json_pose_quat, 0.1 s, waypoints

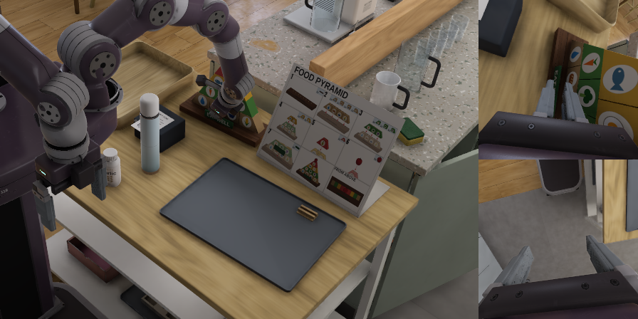R 342 -71 432, 0 0 -100, 0 100 0, 94. L 14 652 70, -53 25 -81, -12 92 36, 18. Base. Camera 1055 -531 1284, -47 59 -66, 74 67 7
{"right": {"position": [0.342, -0.071, 0.432], "rotation": [0.001, 0.000, -1.000, 0.001], "gripper": 0.094}, "left": {"position": [0.014, 0.652, 0.070], "rotation": [0.260, 0.108, -0.946, -0.161], "gripper": 0.018}, "base": [0.000, 0.000, 0.000]}

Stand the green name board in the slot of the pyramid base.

{"right": {"position": [0.341, -0.071, 0.432], "rotation": [0.001, 0.000, -1.000, 0.000]}, "left": {"position": [0.022, 0.634, 0.087], "rotation": [0.235, 0.093, -0.958, -0.139]}, "base": [0.000, 0.000, 0.001]}
